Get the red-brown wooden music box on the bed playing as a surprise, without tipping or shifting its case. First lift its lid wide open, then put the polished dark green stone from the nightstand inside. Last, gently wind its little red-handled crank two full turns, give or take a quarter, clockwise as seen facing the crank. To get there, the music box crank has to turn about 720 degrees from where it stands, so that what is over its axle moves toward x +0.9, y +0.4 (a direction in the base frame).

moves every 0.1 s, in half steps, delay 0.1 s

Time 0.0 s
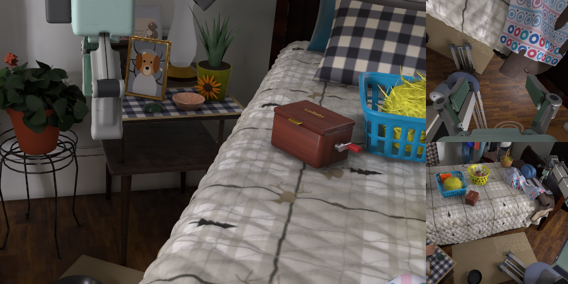C524 R471556383500600500524500403096e449502394

hold
B504500500
B514500500
B529501500
B543502501
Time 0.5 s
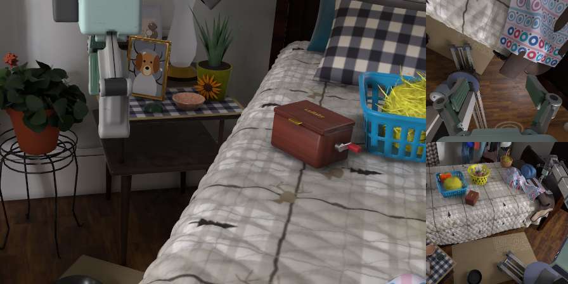C524 R474556384500600500524500403096e451502395

B555501501
B561501501
B564502501
B563502501
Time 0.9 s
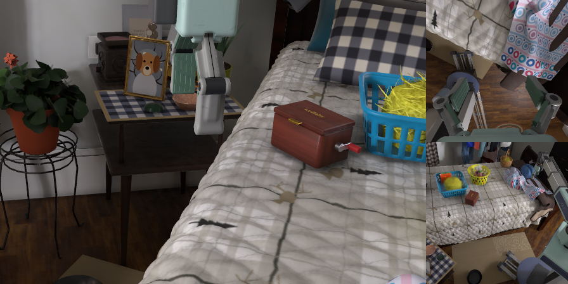C524 R497556390500600500524500403096e471502401

B558501501
B549501500
B538501500
B524501500
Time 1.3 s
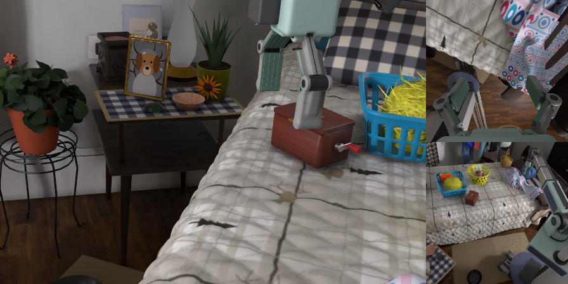C524 R519556397500600500525500403096e495502408

hold
hold
hold
hold
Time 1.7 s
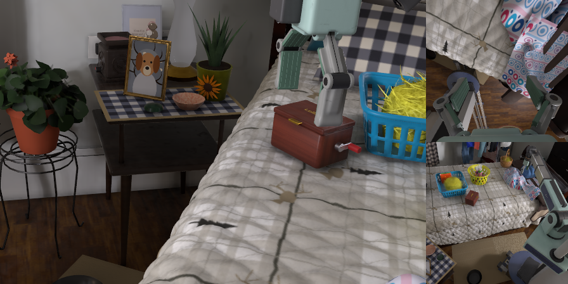C524 R522556398500600500525500403096e501502410

hold
hold
R504514540503496493496
R507530580506492487491
R511544618508490483500
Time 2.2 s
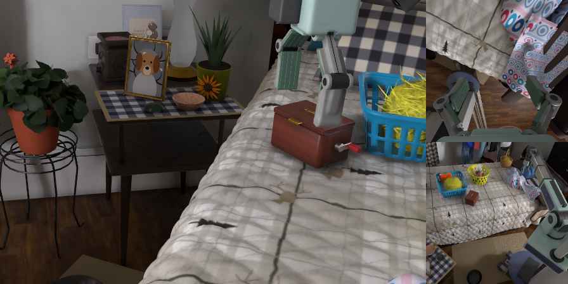C524 R523556399501600500525500403096e500502410

R513548631509488480489
R514550637511488479500
R513550640511486479495
R513550640511486479500
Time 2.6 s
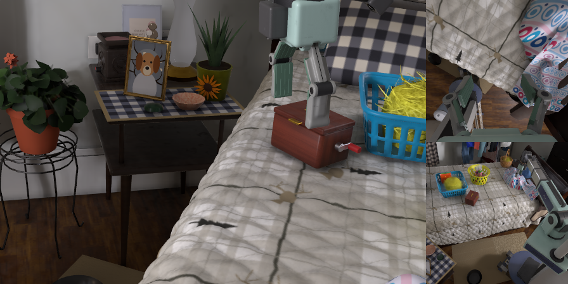C524 R525564419511599505531502405083e496509425

R512550638511486479496
R512550638512488478500
R512548638512488478495
R512550638511488477500
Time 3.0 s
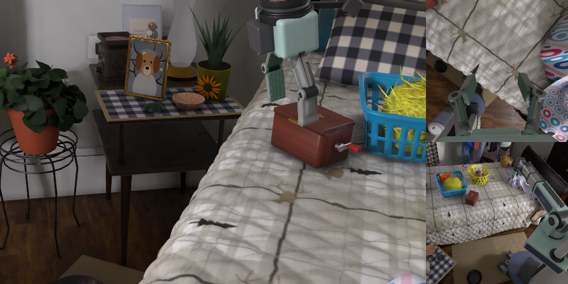C524 R527572442521597512539503408073e491517442

R512550638510486478496
R512550638510486478500
R512548638511486479495
R512548638512488478500
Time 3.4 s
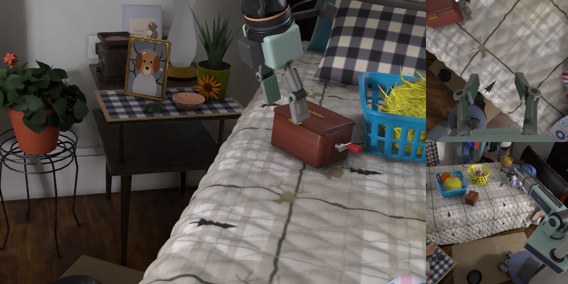C524 R529581465532593520546503411064e487527458

R512548638512488478495
R512548638512486478500
R511548636511486479497
R511548632511486479500
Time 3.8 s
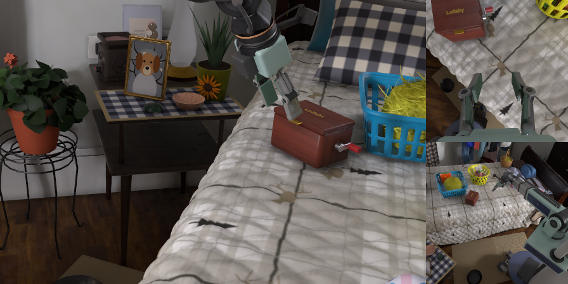C524 R532589488541587528552502415053e483536473

R511544625509488480496
R512542615510490482500
R510536600509490485500
R507524569
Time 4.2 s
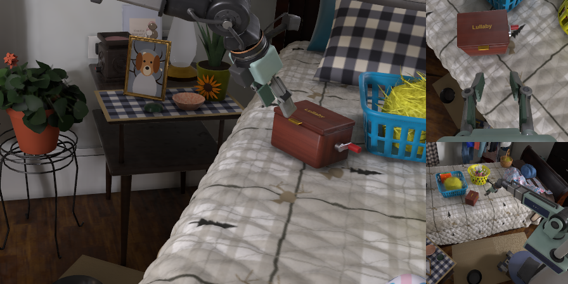C524 R533596509549580536559501419046e481546487

hold
hold
hold
R500500500
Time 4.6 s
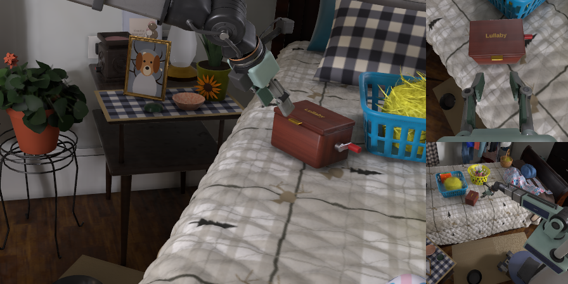C524 R534599518551577539561500421046e481550493

hold
R506508506
R518522515
R530534522499500498497
R534540524
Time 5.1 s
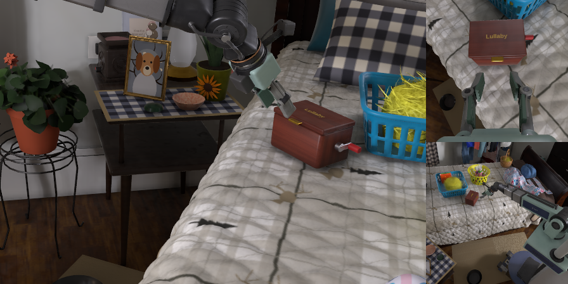C524 R536601519551577539561500421046e482551494

R531540521
R526536519
R522532517
R518526515
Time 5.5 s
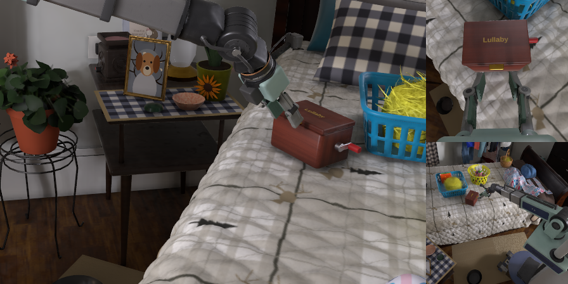C524 R541607522551576539561500421043e487556497

R514520510500500500497
R509512506
hold
R501502502
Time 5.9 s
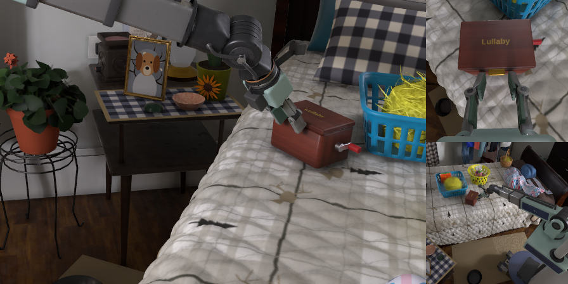C524 R543611524551576539561500421040e490560499

R500502500500500500487
hold
R500500500
hold
R500500500500500500495
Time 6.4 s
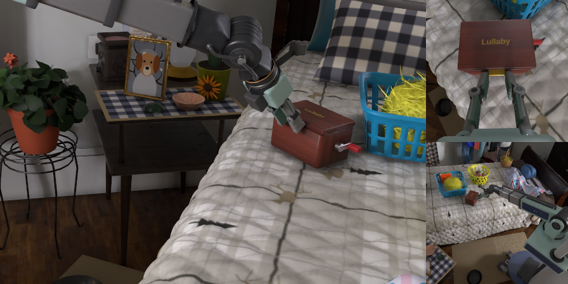C524 R543611524551576539561500421030e490560499

hold
hold
R501490502498500504500
R503480501495500508500
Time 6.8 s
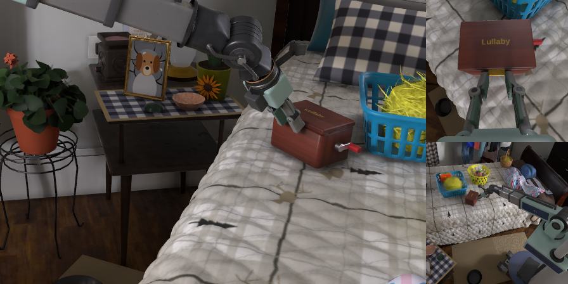C524 R543611524551576539561500421030e490560499

R505464504491500512500
R509454506490500514500
R514446510486500516500
R518442515485500518500
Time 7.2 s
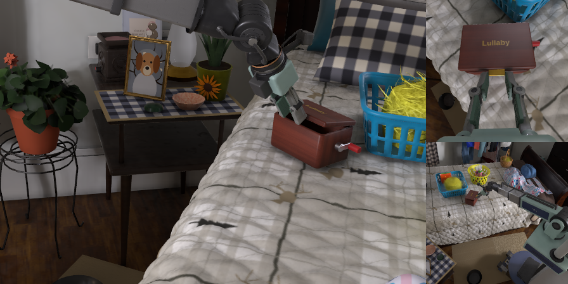C524 R544605525545582535561500421030e493554501

R524440520484500519500
R531438523485500521500
R536442527483500522500
R541446531483500522500
